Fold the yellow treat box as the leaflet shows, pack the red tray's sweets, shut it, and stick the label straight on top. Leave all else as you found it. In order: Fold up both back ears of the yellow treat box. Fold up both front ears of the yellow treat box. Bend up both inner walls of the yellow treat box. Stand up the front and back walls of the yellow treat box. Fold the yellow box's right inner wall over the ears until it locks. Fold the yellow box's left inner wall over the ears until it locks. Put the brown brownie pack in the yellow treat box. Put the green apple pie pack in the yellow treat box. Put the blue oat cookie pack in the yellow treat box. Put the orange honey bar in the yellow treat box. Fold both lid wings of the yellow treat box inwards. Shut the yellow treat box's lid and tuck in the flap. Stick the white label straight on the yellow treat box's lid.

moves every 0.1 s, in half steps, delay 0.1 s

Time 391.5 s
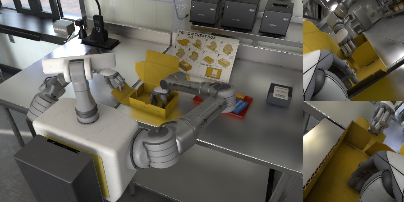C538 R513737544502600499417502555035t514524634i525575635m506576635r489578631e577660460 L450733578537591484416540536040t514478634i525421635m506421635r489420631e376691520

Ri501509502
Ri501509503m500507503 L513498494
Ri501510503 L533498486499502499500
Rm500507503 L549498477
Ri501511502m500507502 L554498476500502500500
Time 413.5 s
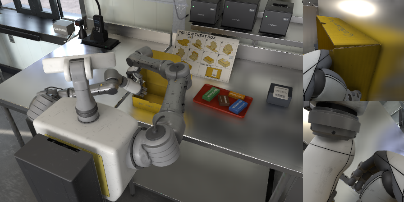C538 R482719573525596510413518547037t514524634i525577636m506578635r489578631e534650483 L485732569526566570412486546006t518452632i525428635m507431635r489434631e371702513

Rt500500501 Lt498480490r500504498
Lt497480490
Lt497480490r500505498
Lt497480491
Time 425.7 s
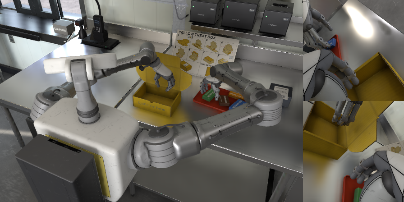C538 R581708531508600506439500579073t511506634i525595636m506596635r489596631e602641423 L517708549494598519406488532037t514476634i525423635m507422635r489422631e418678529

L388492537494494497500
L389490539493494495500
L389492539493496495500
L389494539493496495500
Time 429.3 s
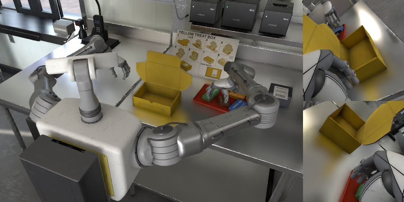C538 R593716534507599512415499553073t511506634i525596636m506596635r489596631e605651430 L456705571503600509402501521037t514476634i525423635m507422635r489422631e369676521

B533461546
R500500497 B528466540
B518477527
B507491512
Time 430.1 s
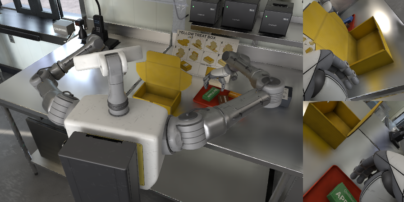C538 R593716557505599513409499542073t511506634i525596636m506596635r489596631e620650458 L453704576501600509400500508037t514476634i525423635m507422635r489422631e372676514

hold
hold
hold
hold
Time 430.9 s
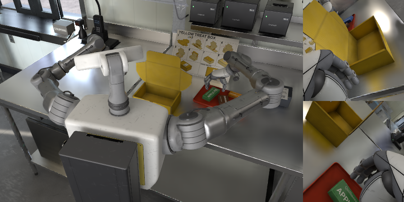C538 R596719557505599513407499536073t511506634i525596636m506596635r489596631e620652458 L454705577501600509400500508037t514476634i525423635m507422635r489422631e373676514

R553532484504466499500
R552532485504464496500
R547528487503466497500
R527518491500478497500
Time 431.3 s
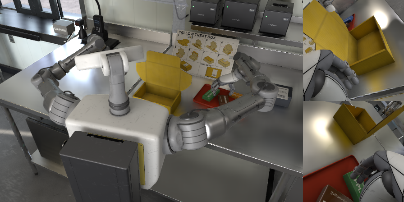C538 R607726555501598517401499512073t511506634i525596636m506596635r489596631e617659462 L454705577501600509400500508037t514476634i525423635m507422635r489422631e373676514

hold
hold
hold
hold
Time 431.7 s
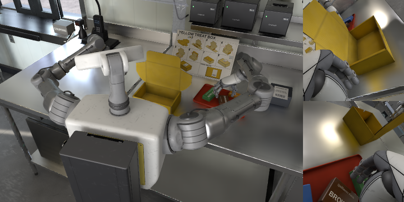C538 R610727555501599517400500505073t511506634i525596636m506596635r489596631e615661465 L454705577501600509400500508037t514476634i525423635m507422635r489422631e373676514

hold
R499522496t500501500i500497500m500496500r500496500
R499544493500502500500t500502500i500496500m500495500r500495500e490524509
R499546493i500496500m500495500r500495500e488522511
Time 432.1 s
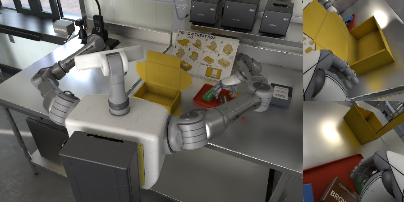C538 R610730554501599517400500505071t511506634i525594636m506594635r489595631e615662465 L454705577501600509400500508037t514476634i525423635m507422635r489422631e373676514

R500530497t500502500i500496500m500495500r500495500
R499512499t500502500i500496500m500495500r500495500
R497504497i500496500m500495500r500495500
Rt500502500i500495500m500495500r500495500
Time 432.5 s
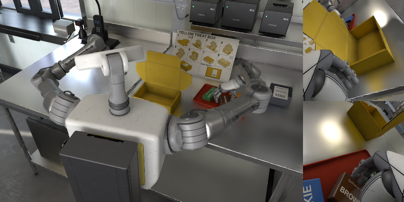C538 R610736554501599517400500506063t512509634i525589636m506587635r489588631e614665466 L454705577501600509400500508037t514476634i525423635m507422635r489422631e373676514

Rt500502500i500495500m500495500r500495500
Rt501503500i500495500m500495500r500495500
Rt501503500i500495500m500495500r500495500
Rt501504500i500494500m500495500r500495500
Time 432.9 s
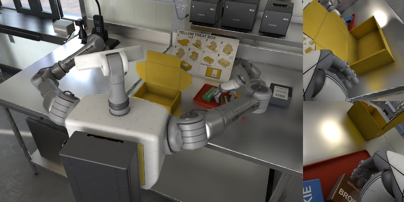C538 R610736554501599517400500506056t512511634i525584636m506582635r489582631e614665466 L454705577501600509400500508037t514476634i525423635m507422635r489422631e373676514

Rt500499500i500494500m500501500r500495500
Ri500494500m500501500r500501500
Rt500501500i500499500m500499500r500499500
R499494496t501508499i500498499m500496499
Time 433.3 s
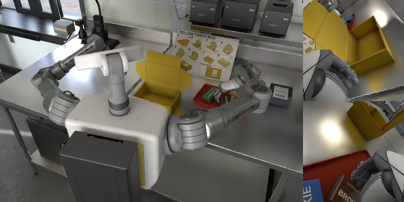C538 R610736554501599517400500506056t512509634i525580636m506582636r489580631e614665466 L454705577501600509400500508037t514476634i525423635m507422635r489422631e373676514

R493468490t501513499i499496499m500495499
R481442482t501514499i499494499r500498500
R452440468503502500500t501512499m500496499
R420456457504504502500t501513499i500492499m500494499r500497499e538468447
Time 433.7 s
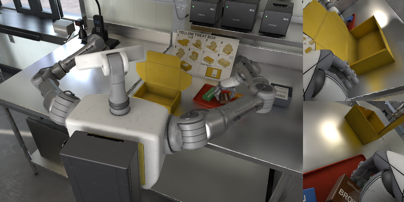C538 R607729552501599517400500506052t512512634i525580636m506580635r489580632e617662463 L454705577501600508400500508037t514476634i525423635m507422635r489422631e373676514

R403466453504504504500t501513499e532470449
R400466453t501513499e524470462
R400466453501502504500t501513499i499493499r500498500e517476468
R400466456t501513499e510472475
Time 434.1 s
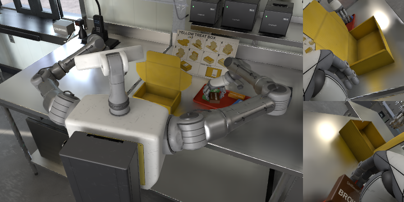C538 R588722543501598519400499509052t512511634i525579636m506579635r489579631e624654451 L454705577501600509400500508037t514476634i525423635m507422635r489422631e373676514

R400462461501502501500t501514499
R398464465500502503500t501514499
R393468478500504503500t501514499
R390474492500506503500t501513499
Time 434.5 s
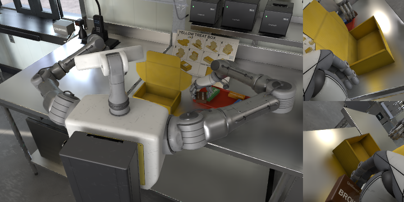C538 R568715536500598520401498511052t512511634i525579636m506579636r489579632e626648447 L454705577501600509400500508037t514476634i525423635m507422635r489422631e373676514

R389478506501508501500t501513499e474484548
R392482515501510501500t501514499
R390484522500510500500t501514499
R391488526499510501500t501514499
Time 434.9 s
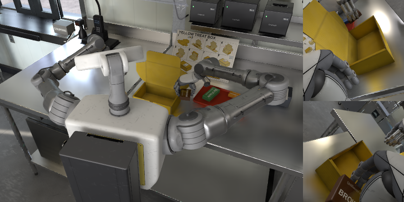C538 R546712538501598520401498517052t512511634i525579636m506579636r489579632e622645455 L454705577501600509400500508037t514476634i525423635m507422635r489422631e373677514

R394494529499512501500t501514499e447496573
R394496532500516500500t501514499e441500575
R392498533500518500500t501514499e436508575
R394502535500520500500t501514499e427512574
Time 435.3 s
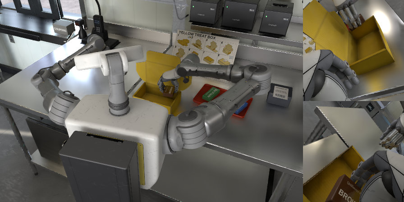C538 R524710545504598518404499526052t512511634i525579636m506579636r489579632e611644470 L454705577501600509400500508037t514476634i525423635m507422635r489422631e373676514

R396508535499522499500t501514499
R403506536499522499500t501514499
R437502522500516500500t501514499
R477502507t500514499
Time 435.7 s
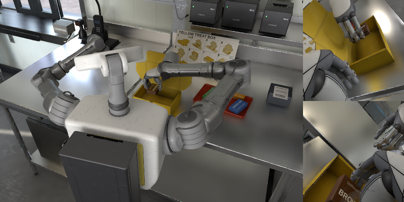C538 R503712552507599515408501540052t512511634i525579636m506579636r489579632e596646484 L454705577501600509400500508037t514476634i525423635m507422635r489422631e373677514

Rt500513499
Rt500514499
Rt500514499
Rt500514499
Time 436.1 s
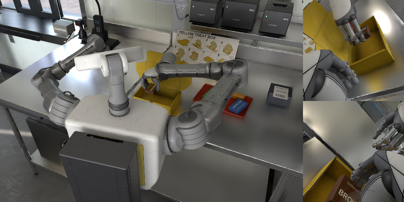C538 R502712552507599515409500541052t512511634i525579636m506579636r489579632e594648486 L454705577501600509400500508037t514476634i525423635m507422635r489422631e373677514

Rt500514499
R503498497t500514499
Rt500514499
Rt500514499
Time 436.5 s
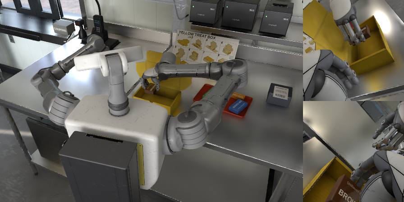C538 R502712553507599515409500541052t512511634i525579636m506579636r489579632e594648486 L454705577501600509400500508037t514476634i525423635m507422635r489422631e373677514

Rt500514499
Rt500514499
R503512506t500514499
R503534519501498499500t500514499
R505556523t500514499r500497499
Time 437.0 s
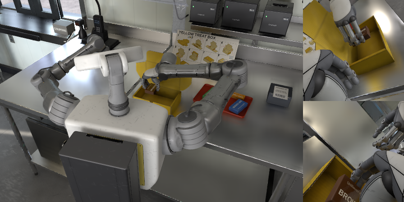C538 R503714554507599515409500541052t512511634i525579636m506579636r489579632e594648486 L454705577501600509400500508037t514476634i525423635m507422635r489422631e373677514

R502566514t500514499
R501572501t500514499
R500570494t500514499r500498500
R502562496t500514499
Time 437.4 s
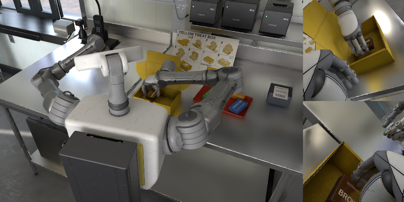C538 R503728557508598516409501541052t512511634i525579636m506579636r489579631e591657488 L454705577501600509400500508037t514476634i525423635m507422635r489422631e373677514

R502548496t500514499
R500530497t500514499
Rt500514499
R503504497t500514499i500494499
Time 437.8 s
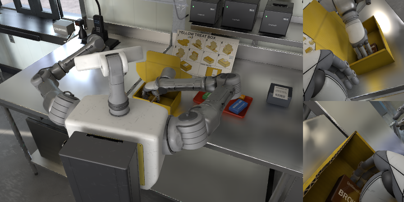C538 R503736556507598516409500541051t512511634i525578635m506579636r489579632e590665487 L454705577501600509400500508037t514476634i525423635m507422635r489422631e373677514

Rt500514499
Rt500514499
Rt500507500i500497500m500498500r500499500
Rt500501500i499500500m500499500r500499500
Rt500499500i500501500m500501500r500501500
hold
Rt500500499i500502500m500502500r500502500
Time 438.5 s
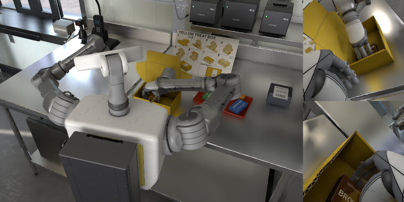C538 R503737557507598516409500541054t512509634i525579635m506579636r489579632e590665487 L454705577501600509400500508037t514476634i525423635m507422635r489422631e373677514

Rt500499500i500502500r500502500
Rt499496500i500507500m500505500r500505500
Rt499495500i500514500m500510500r500510500
Rt500498500i501516500m500510500r500511500
Rt500501500i501516500
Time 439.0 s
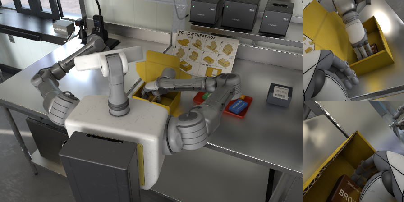C538 R503737557507598516409500541066t511504634i524585635m506587636r489587632e591665487 L454705577501600509400500508037t514476634i525423635m507422635r489422631e373677514

R502480496t501503500i501512500e494480505
R502442496t501504500e501452504
R500406497500500500500i500499500
R499396496t501503500i500494500
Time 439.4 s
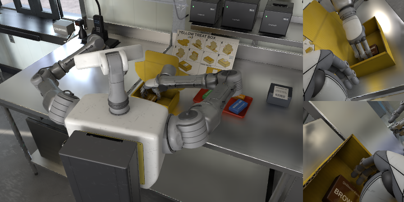C538 R503730557507598516409500541072t512507634i525600635m506591636r489592632e591661487 L454705577501600508400500508037t514476634i525423635m507422635r489422631e373676514

R523410490501500501500i500493500
R565446473507500502500
R601474462511502503500
R612486457511504506500e587492421
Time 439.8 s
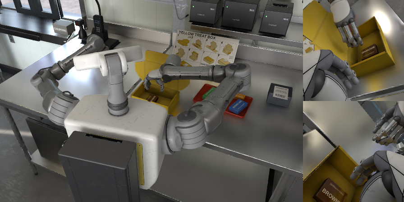C538 R510715554506598519409498541066t512510634i525592635m506591636r489593632e597650483 L453705577501600508400500508037t514476634i525423635m507422635r489422631e373677514

R611490456510504505500
R605494455508502503500
R605498455508502503500
R607500454506504503500
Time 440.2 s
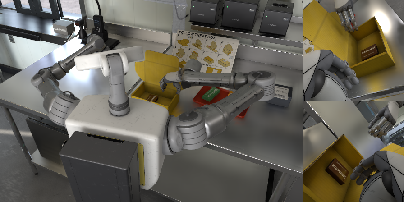C538 R533713545504596527410492542066t512510634i525592635m506591636r489593632e615649466 L454705577501600509400500508037t514476634i525423635m507422635r489422631e373677514

R606506453504506502500
R604514451503506503500
R604520460503506503500e534478421
R603524471501506501500
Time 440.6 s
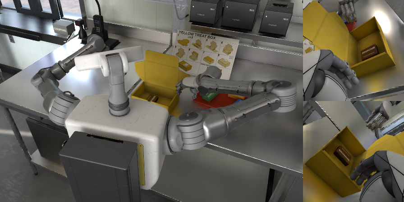C538 R554715536502595530412488545066t512510634i525592635m506591636r489593632e626647446 L454705577501600509400500508037t514476634i525423635m507422635r489422631e373677514

R599526499500508500500
R589528535497510500500
R573526569494512500500
R558522591493512498500
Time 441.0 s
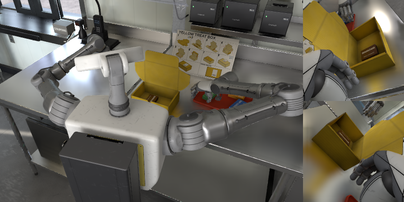C538 R574720539503595530415487550066t512510634i525592635m506591636r489593632e629644437 L454705576501600509400500508037t514476634i525423635m507422635r489422631e373677514

R553518597492512497500
R553518597487514495500e460528587
R556518595486516494500e453528591
R558516596482516492500e443532601
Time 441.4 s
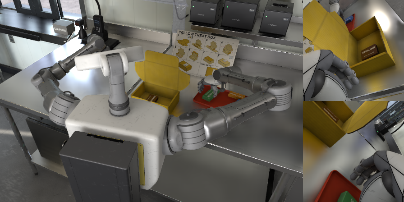C538 R586725558506597522419492559066t512510634i525592635m506591636r489593632e624649451 L454705577501600509400500508037t514476634i525423635m507422635r489422631e373677514

R546514574485514492500e446526584
R522504539
hold
hold
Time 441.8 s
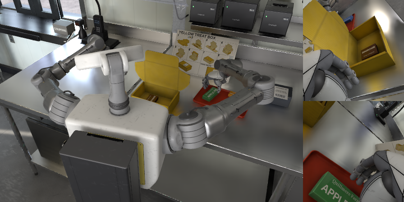C538 R594728571511599513424500565066t512510634i525592635m506591636r489593632e615653465 L454705577501600508400500508037t514476634i525423635m507422635r489422631e373676514

hold
hold
R497500500
hold
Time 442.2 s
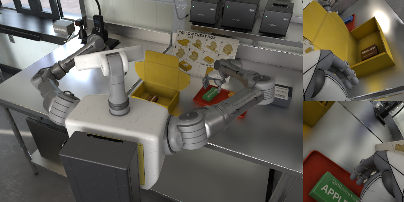C538 R594727570511598513424500565066t512510634i525592635m506591636r489593632e615653465 L454705577501600509400500508037t514476634i525423635m507422635r489422631e373676514

R497498497
hold
hold
hold
R499522499t500502500i500497500m500498499r500498500
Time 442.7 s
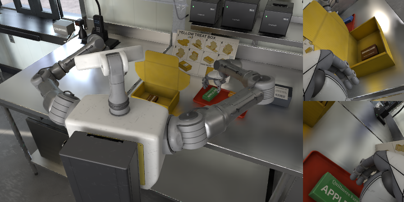C538 R593727570511598513424500565066t512510634i525592635m506591636r489593632e615653465 L454705577501600509400500508037t514476634i525423635m507422635r489422631e373676514

R500544497t501506501i500494501m500495500r500495500
R500548497m500495500
R500530497t501505500i500495500m500495500r500495500
R500514497t501503500i500495500m500495500r500495500
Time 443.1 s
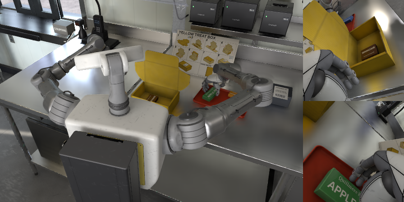C538 R593734571511599513424500565057t513514634i525587636m506587635r489589632e615657466 L454705577501600509400500508037t514476634i525423635m507422635r489422631e373676514

Rt501503500i500495500m500495500r500495500
Rt501504500i500495500m500495500r500495500
Ri500494500m500495500r500495500
Rt500499500i500494500m500500499r500494500
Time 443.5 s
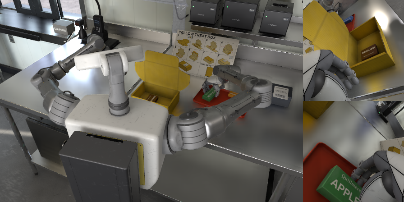C538 R593736570511598513424500565049t513517634i525583636m506582636r489583632e614658466 L454705577501600509400500508037t514476634i525423635m507422635r489422631e373676514

Rt500503500i500498500m500499500r500498500
Rt501509499i499497499m500499499
Rt501514498i499496499m500497500r500498499
Rt501514498i499495499m500497499r500498499
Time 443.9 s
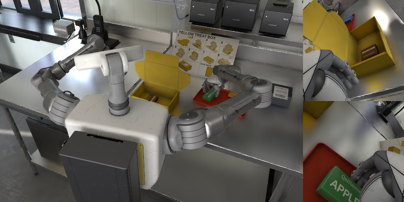C538 R593736571511598513424500565048t513517634i525581636m506581635r489580632e614658466 L454705577501600509400500508037t514476634i525423635m507422635r489422631e373676514

Rt501513498i500493499m500495499
R499494496t501512498
R495468488t501512498
R485442478t500512498e513462485
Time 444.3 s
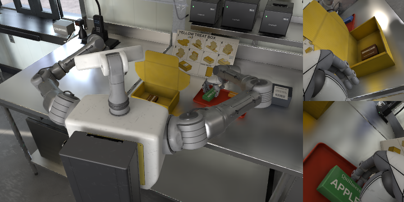C538 R593736570511599513424500565046t513519634i525580635m506581635r489580631e615658466 L454705577501600509400500508037t514476634i525423635m507422635r489422631e373676514

R466444447501496501500t500512498e527452464 Le506502503
R444464418503494506500t500512498e535462446
R435482399503492506500t500512498e537468437
R434484398503492506500t500512498e531470442
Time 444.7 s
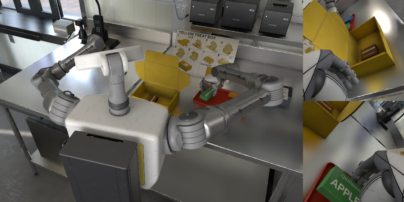C538 R585727559509598515422498563046t513519634i525580635m506580635r489580631e620649458 L454705577501600509400500508037t514476634i525423635m507422635r489422631e373677514

R433488399501490504500t500512498e525474447
R430486402500490503500t500512498e519480456
R422480411500490503500t500512498e513486467
R411468426500490503500t500512498
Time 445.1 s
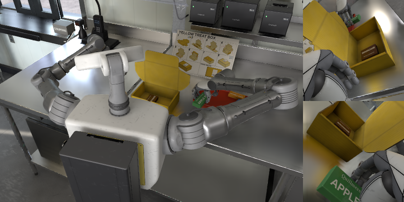C538 R572724539507598517418496558046t513519634i525580635m506580635r489580631e626643446 L454705577501600508400500508037t514476634i525423635m507422635r489422631e373677514

R403454450499490501500t500512498
R398446474499490499500t500512498r500499500
R392450501499490499500t500512498
R389464520499488499500t500512498
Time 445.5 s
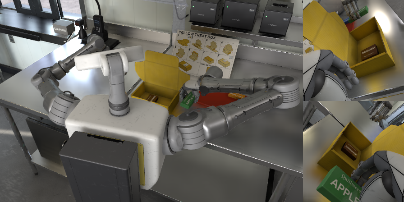C538 R552715530506598517415496552046t513519634i525580635m506580635r489581631e626641445 L454705577501600509400500508037t514476634i525423635m507422635r489422631e373677514

R391478537499488499500t500512498e447498594
R392490544499488499500t500512498e437504600
R393498552499488496500t500512498e424504604
R401502552499490496500t500512498
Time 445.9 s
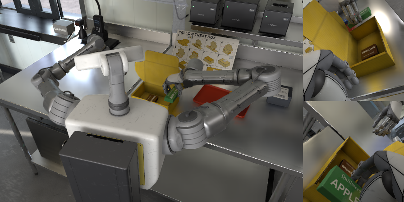C538 R530711539506599516411498545046t513519634i525580635m506580635r489581631e617640462 L454705577501600509400500508037t514476634i525423635m507422635r489422631e373677514

R438504532t500512498
R477500510t500512499
Rt500512499r500498500
R506498495501498501500t500512498
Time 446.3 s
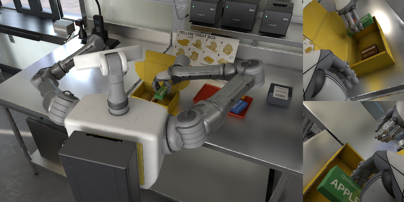C538 R519712545508599515409501542046t513518634i525580635m506580635r489581631e606641475 L454705577501600508400500508037t514476634i525423635m507422635r489422631e373676514

Rt500512498
Rt500512498
R501502501t500512498
R505522512t500512498
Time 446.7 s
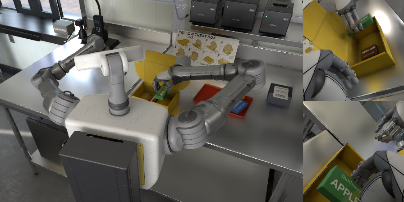C538 R519712545507599516409500541046t513519634i525580635m506580635r489580632e606641475 L454705577501600509400500508037t514476634i525423635m507422635r489422631e373677514

R512546522t500512498
R510564517t500512498
R505568506t500512498
R500570497t500512498
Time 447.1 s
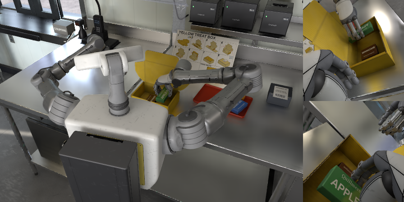C538 R521722549507599515409500541046t513519634i525580635m506580635r489580632e605647476 L454705577501600509400500508037t514476634i525423635m507422635r489422631e373677514

R499568496t500512498
R502556496t500512498e491538508
R502540496t500512498r500498499
R500520497t500512498
